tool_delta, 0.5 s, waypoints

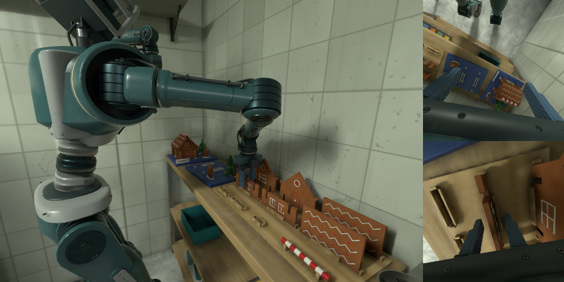R 145 334 717, 0 100 1, 90 -1 43, 36. L -267 -62 896, 0 100 0, -68 0 74, 110. Base. Camera 385, 0 22 98, 100 0 0

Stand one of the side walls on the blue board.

R500500500500500500465 L500500500
